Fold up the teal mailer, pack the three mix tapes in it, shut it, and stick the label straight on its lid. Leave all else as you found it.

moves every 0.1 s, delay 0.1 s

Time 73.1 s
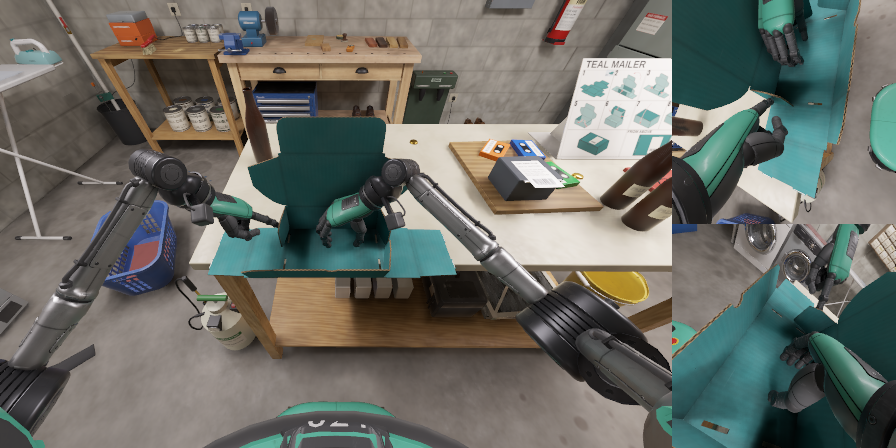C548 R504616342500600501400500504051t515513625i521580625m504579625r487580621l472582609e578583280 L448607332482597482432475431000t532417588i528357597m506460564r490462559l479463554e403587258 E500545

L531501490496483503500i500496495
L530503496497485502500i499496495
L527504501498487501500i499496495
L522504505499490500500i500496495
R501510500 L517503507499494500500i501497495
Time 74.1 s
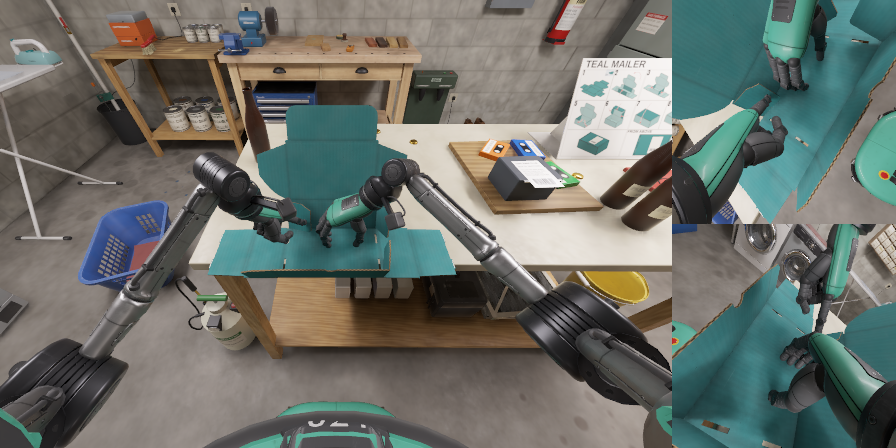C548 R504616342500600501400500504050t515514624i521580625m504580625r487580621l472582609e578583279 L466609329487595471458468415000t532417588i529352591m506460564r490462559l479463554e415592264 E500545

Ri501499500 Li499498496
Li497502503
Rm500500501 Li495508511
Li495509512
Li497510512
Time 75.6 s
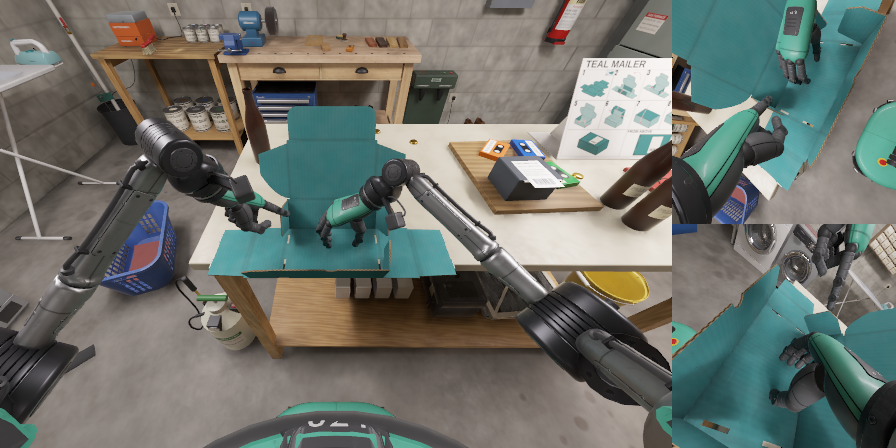C548 R504616342499600500400499504048t514516624i521579626m504579626r487580621l472582609e578583279 L456592324484595474451469418000t532417588i528354595m506460564r490462559l479463554e403583265 E500545

L472500480501517498500i499501502e462479469
L471503479501519497500
Rt500505500m501501501 L471504479501519497500
L471505479501519498500
L474507478501519498500e483488461
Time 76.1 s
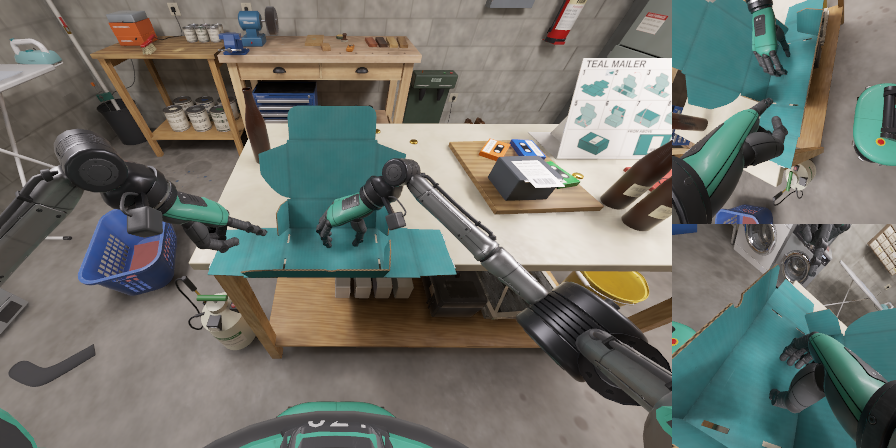C548 R504616342499600500400499504048t514516624i521579625m504579625r487580621l472582609e578583279 L442592313481597483427474436000t532417588i527356597m506460564r490462559l479463554e386572250 E500545

L479509477501519498500e490494462
Rt500504500i500501500 L484513477501518497500e497501465
L488518479501515498500
L494527485
Rt500503500 L499532493499500500500
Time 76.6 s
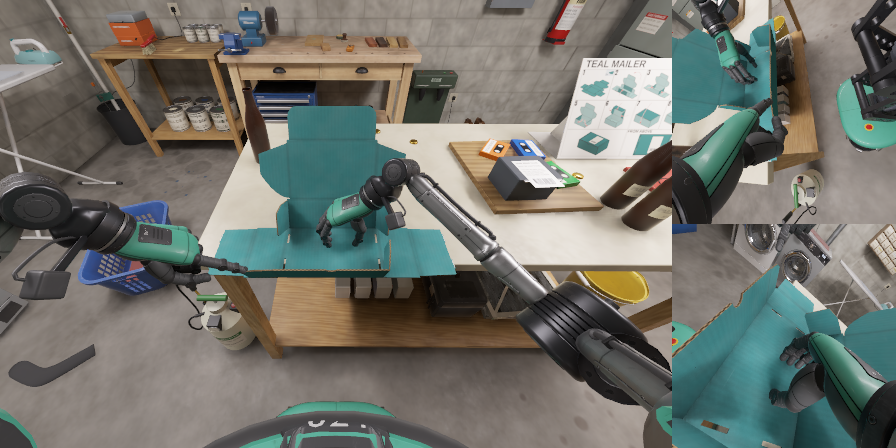C548 R504616342499600501400499504048t515516624i521579625m504579625r487580621l472582609e578583279 L433599302481598492411479460000t532417588i527356597m506460564r490462559l479463554e381570231 E500545

Rm500502500 L503534502499495500500
L505531509500493500500
Rt501502501 L504519518500495501500
Rm499501501 L502505527499497501500
Rt501501501 L503495533499499502500
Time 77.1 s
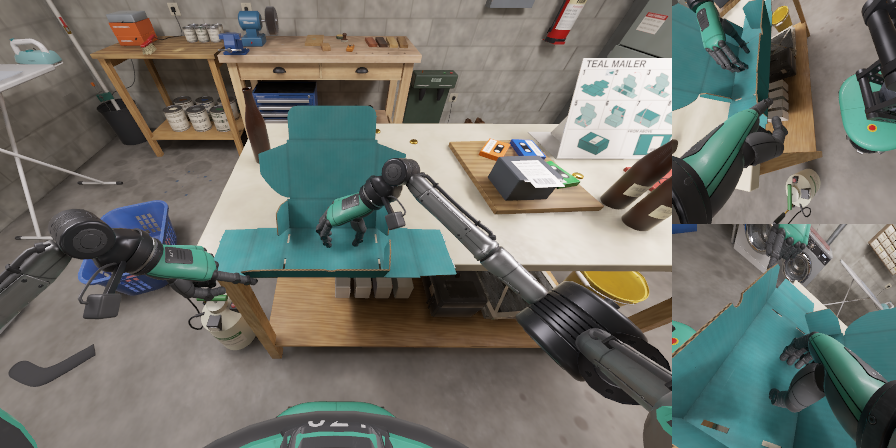C548 R504616342500600501400499504048t515516624i521579625m504580625r487580621l472582609e578583280 L435612305481598489414478454000t532417588i527356597m506460564r490462559l479463554e384574228 E500545

L507492534499502502500i500499499
Rt501501500i500501500 L511491533499507503500i499496495
Rt501501500 L514492532499512503500i497496495
Rt501500500 L516493530499515504500i496496495
L517495527499517504500i496496494
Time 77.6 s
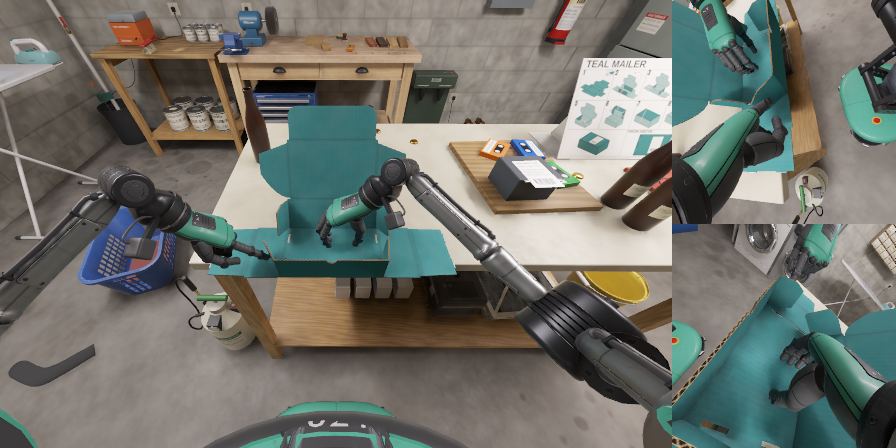C548 R504616342500600501400500504048t514516625i521579625m504579625r487580621l472582609e578583280 L439609321475596489410473465000t532417588i527356596m506460564r490462559l479463554e388576249 E500545

Rt502500500i500502500 L519496524499518504500
L520497520499519504500i501496495
Rt502500500 L521497516500519505500i504496495
Rm500502500 L521498512500518505500i507497495
Rm500502501 L521499507500516505500i508497495
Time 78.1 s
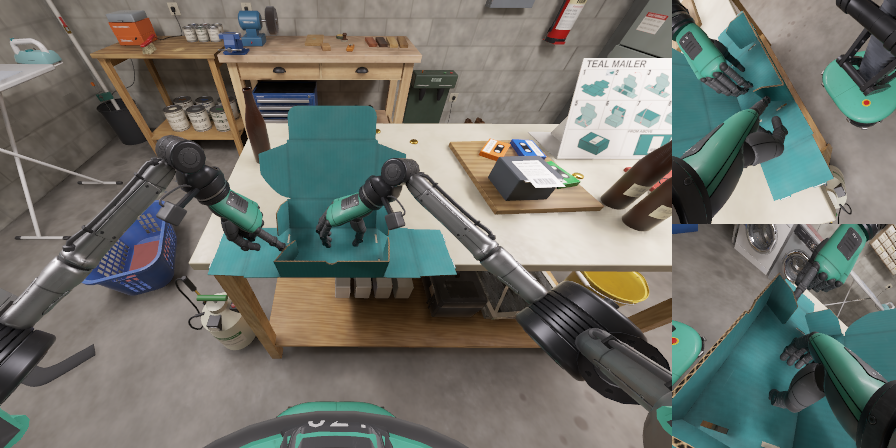C548 R504616342500600501400500504049t515515624i521580625m504579625r487580621l472582609e578583279 L449606331465594498407465496000t532417588i526352591m506460564r490462559l479463554e399577267 E500545

Rt502499501 L518500503500513504500i507497495
L513501500500509502500i503497495
Rm499502501 L508501499500506501500i498498497e501497504
Ri500499500 L504501499i492500500
Rt502498500 Li489502503
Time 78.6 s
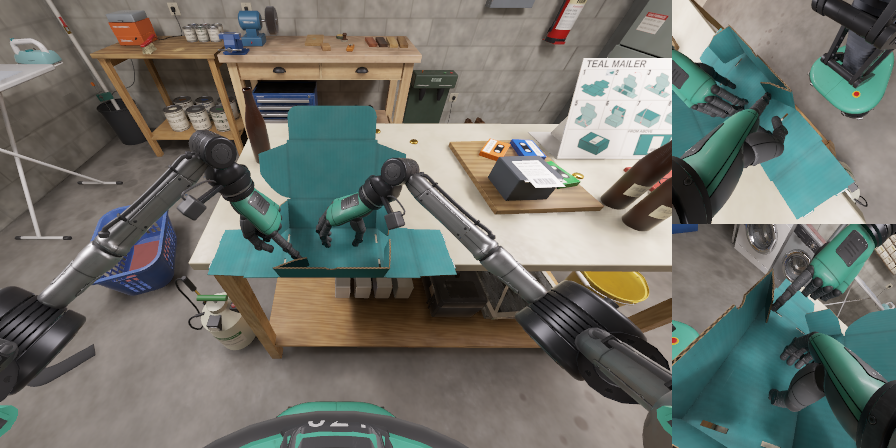C548 R504616342500600501400500504049t515515625i521580625m504579625r487580621l472582609e578583280 L456606332460592505409460513000t532417588i531350588m506460564r490462559l479463554e405576274 E500545

Li489504505
Li494501501
Rt502498500i500499500 Li502497496
Rm499503501 Li511496495
Li511497495
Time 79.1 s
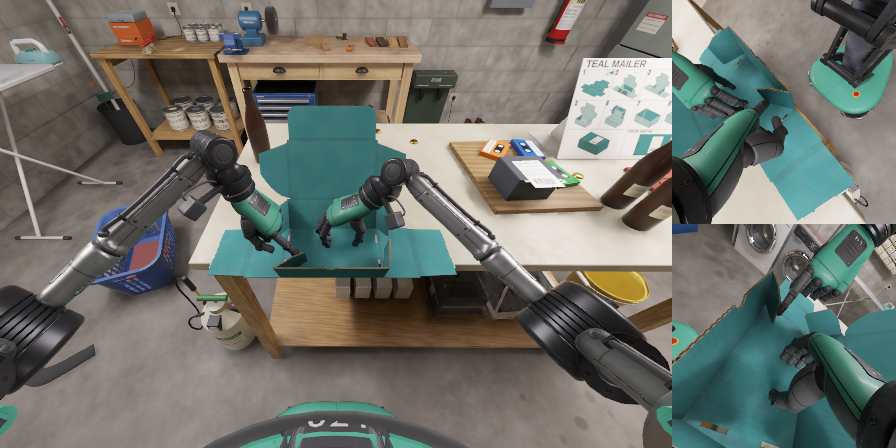C548 R504616342499600501400499504049t515515624i521580625m504579625r487580621l472582609e578583279 L456606332460592505409460513000t532417588i520353593m506460564r490462559l479463554e404576274 E500545

Rt502498501i500499500 Li511497495
Li511498495
Rm500504501
Ri500499501 Li502499498
Rt502497501 Li492499499
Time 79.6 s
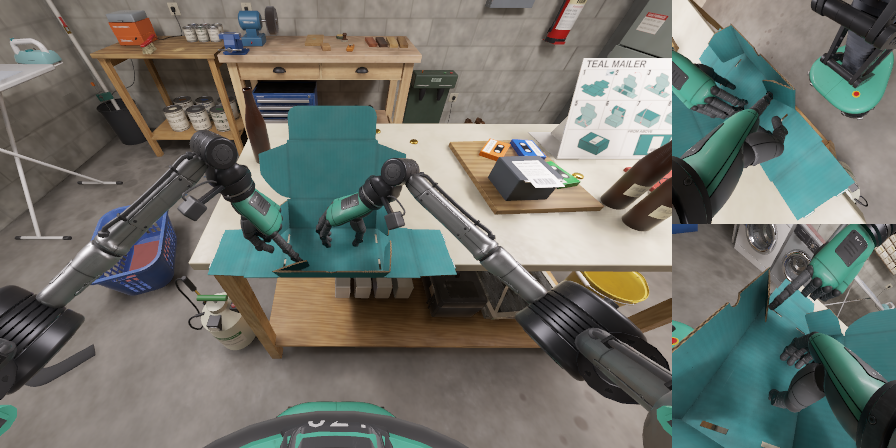C548 R504616342500600501400500504049t515515624i521580625m504579625r487580621l472582609e578583279 L456606332460592505409460513000t532417588i536351589m506460564r490462559l479463554e404576274 E500545

Li489499500
Ri500499500 Li489500501
Li489500500
Rt502497500 L497500503500498500500i494502502
Rm500501500 L493499504500496499500i501502503
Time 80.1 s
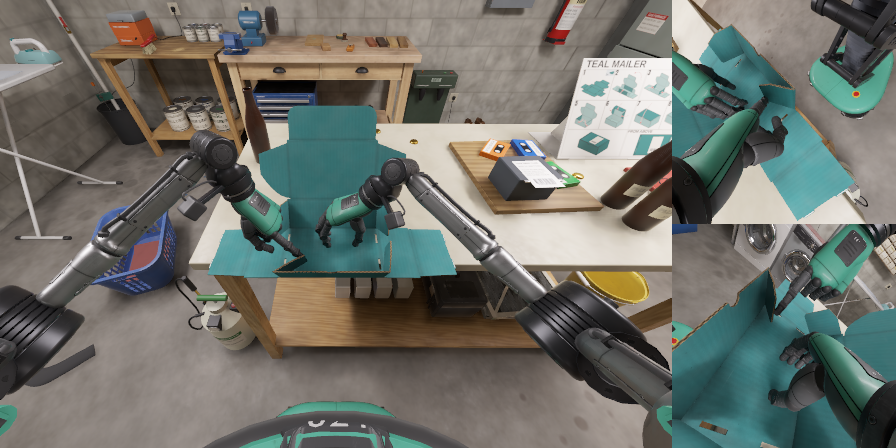C548 R504616342499600501400499504050t515515625i521579626m504581626r487580621l472582609e578583279 L456606332460592505409460513000t532417588i519352590m506460564r490462559l479463554e404576274 E500545

L489493505500495499500i511500501
Rt502497500i500500499 L486484506500494499500i511497495e491490501
L487473507500495500500i511497495e492485506
Rm500500501 L489465507i506497496
L489468502500498498500i499499499
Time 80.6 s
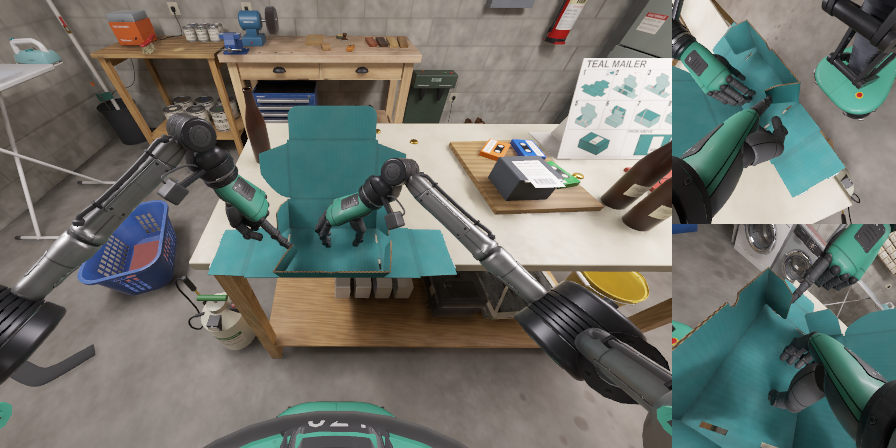C548 R504616342500600501400500504050t515514624i521579625m504581625r487580621l472582609e578583279 L450598334461592502408461505000t532417588i531353592m506460564r490462559l479463554e401572274 E500545

L487479494500495495500i495502503
L483495484501491491500i495504506
Rm500499501 L480508476501488488500i498503504
L478514471501487487500
L479515470501487486500
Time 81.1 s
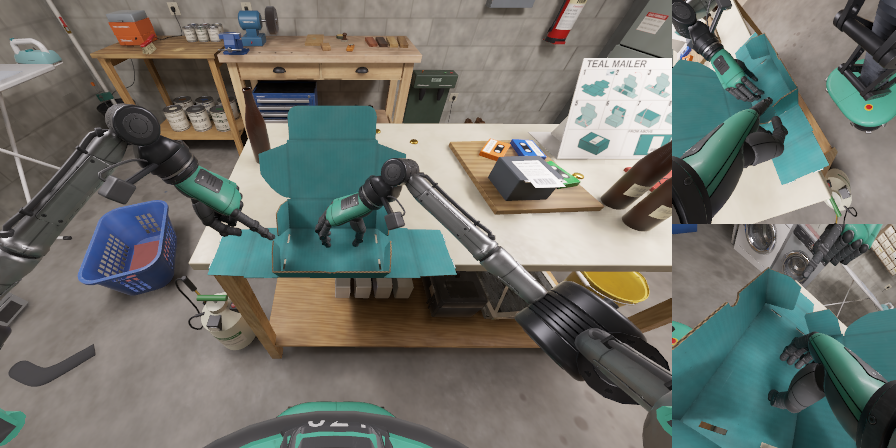C548 R503616342499600501400499504050t515514624i521579625m504580625r487580621l472582609e578583279 L442593327474597499404475491000t532417588i527356596m506460564r490462559l479463554e393571266 E500545

Rt501498501 L481515471502487486500i499501501
L482515472502488487500e483497440
Rm499499501 L484513475501490489500e496507448
L487511480500491491500
Rm500499500 L491508488500494494500
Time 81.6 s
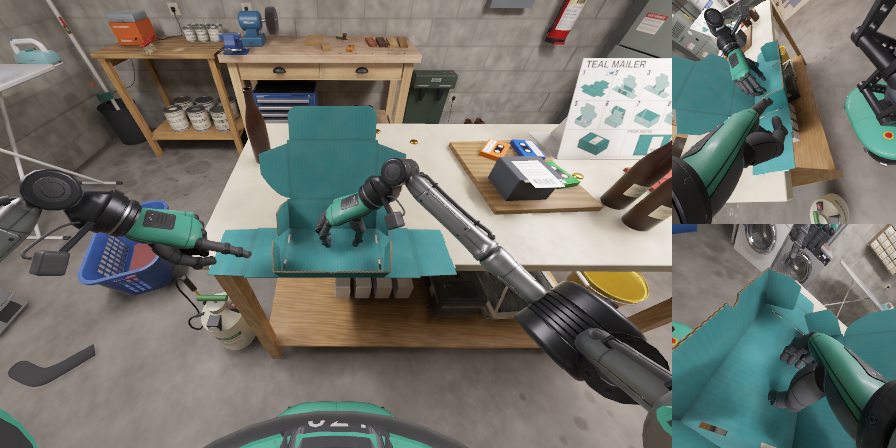C548 R503616342499600501400499504050t515514625i521579625m504580626r487580621l472582609e578583280 L433600313497600500405497470000t532417588i526357597m506460564r490462559l479463554e382570236 E500545

L496504495499497498500
R503510500m500499500
hold
Rm500498500
R503506499t501498500 L509509495501501496500
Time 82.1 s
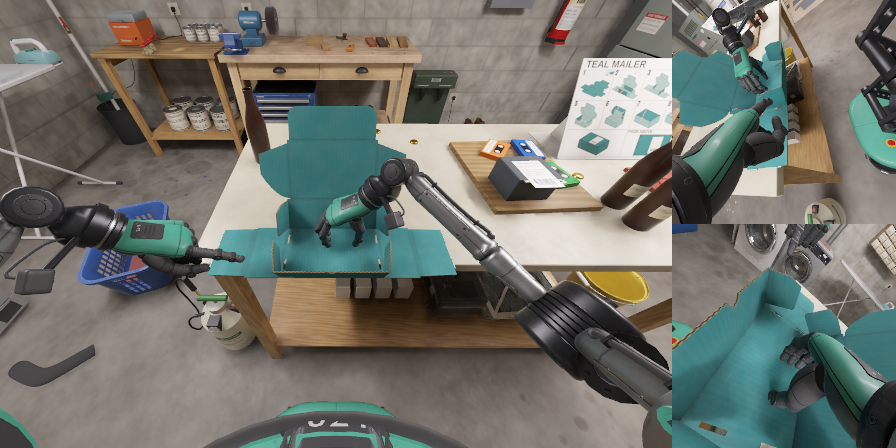C548 R503616342500600501400500504050t515514625i521579625m504580625r487580621l472582609e578583280 L431602310500600500406500466000t532417588i526357597m506460564r490462559l479463554e383572229 E500545

R503501498 L521522487504502488500
R503498495 L531531483505502484500
R502496491t501499500 L533530484505501484500
R501498490t499501500 L533526490505501487500
R500503492m500501500 L533522498504499491500
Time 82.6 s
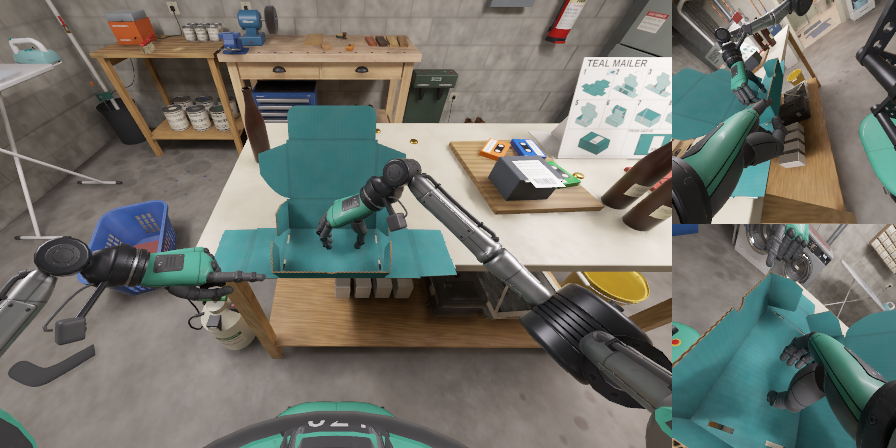C548 R504615339500600500400500504051t516512625i521579625m504578625r487580621l472582609e579583278 L444613304521597506408522469000t532417588i526357597m506460564r490462559l479463554e391581218 E500545

R500508495t499502500 L532519504502498493500
R500509498 L530516507502498494500
R500510499 L524510511502499495500
L515501518
R501510500 L508495523
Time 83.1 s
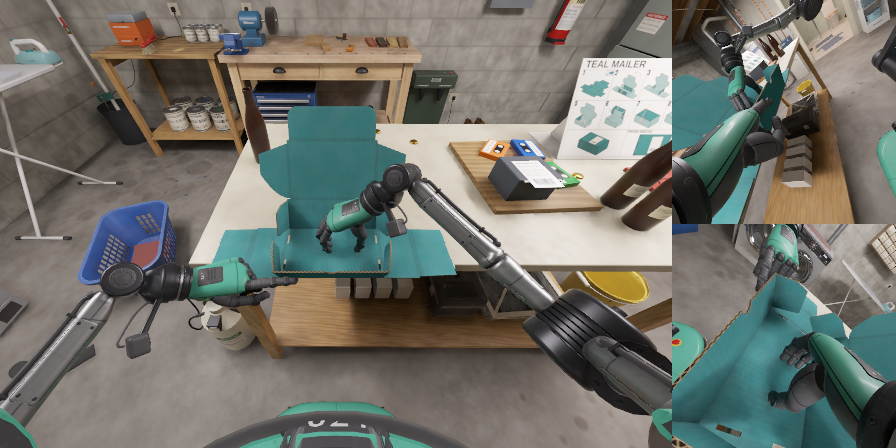C548 R504616338500600501400500504051t515513624i521579625m504578625r487580621l472582609e580584277 L459621308532594511411534468000t532417588i526357597m506460564r490462559l479463554e399589218 E500545

R501510500t500503500i500501501m501502501 L504493523500499499500
L502495516i500499499
L501497509i499499498
Rt500504500 L499499502i499498497
Rm500502500 L497500498500500501500i497497496
